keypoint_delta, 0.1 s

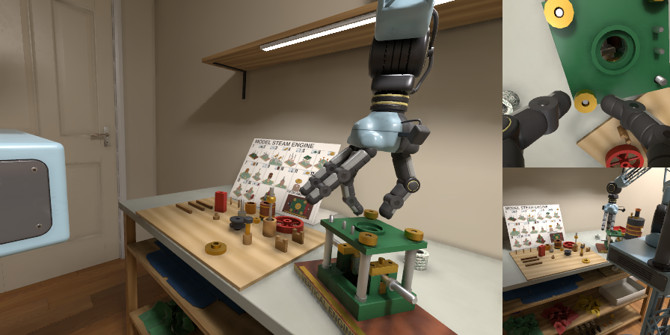R 240 130 456, -4 100 0, -100 -4 2, 31, tips 0 -29 176, 30 124 158, 0 26 178, -30 124 157. Camera 1096, 1 15 99, 100 -5 0

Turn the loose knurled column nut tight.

R499500503492500516510500476t500500500i500501499m500500500r500501500
